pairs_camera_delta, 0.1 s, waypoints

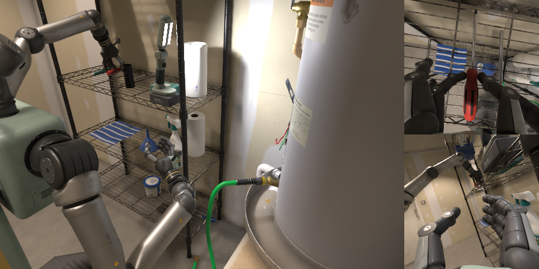R -189 39 1044, -51 -73 47, 73 -7 68, 42, tips 0 -31 145, 23 29 147, 0 29 146, -23 29 147. L -451 -358 1419, 20 64 74, 87 22 -44, 19, tips 0 20 144, 23 -78 145, 0 -16 145, -23 -78 145. Camera 1355, 0 -88 -48

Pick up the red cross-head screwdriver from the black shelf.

R: position x=+0 y=+0 z=+0 thumb thumb_x=+0 thumb_y=+0 thumb_z=+0 index index_x=+0 index_y=+0 index_z=+0 middle middle_x=+0 middle_y=+0 middle_z=+0 ring ring_x=+0 ring_y=+0 ring_z=+0 | L: position x=+0 y=+1 z=+0 rotation rx=+0.0 ry=+0.4 rz=+0.2 grip=-15 thumb thumb_x=+0 thumb_y=-29 thumb_z=-15 index index_x=+0 index_y=-1 index_z=+0 middle middle_x=+0 middle_y=+39 middle_z=-23 ring ring_x=+0 ring_y=+0 ring_z=+0
